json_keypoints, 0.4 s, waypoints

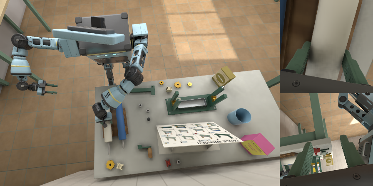R 279 -485 937, -5 77 -64, -100 -7 0, 49. L 600 -74 911, 25 2 -97, 5 -100 0, 54. Base. Camera 808 174 1962, -37 2 -93, 11 99 -2
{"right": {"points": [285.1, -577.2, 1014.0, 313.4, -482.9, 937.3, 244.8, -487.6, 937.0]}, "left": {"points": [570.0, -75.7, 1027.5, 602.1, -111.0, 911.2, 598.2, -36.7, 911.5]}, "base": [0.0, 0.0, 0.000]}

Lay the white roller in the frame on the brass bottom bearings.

{"right": {"points": [284.7, -577.4, 1051.2, 313.2, -483.2, 974.4, 244.6, -487.8, 974.0]}, "left": {"points": [562.2, -57.4, 1103.5, 575.2, -91.9, 984.9, 594.6, -30.4, 986.7]}}
